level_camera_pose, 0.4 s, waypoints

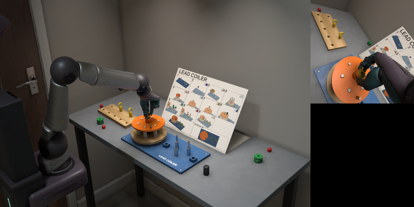R -72 797 1517, -1 100 -1, 29 1 96, 22, tips 15 28 124, 24 65 125, 6 65 125, -10 40 60, -21 40 54. Base. Camera 1733, -2 44 90, 100 5 0
R482699629499600499529501596022t500500500i500500500m500500500r500500500l500500500 B500500500

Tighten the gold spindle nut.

R482699629500600499582500557007t504520494i498489497m500492497r500501497l500501498
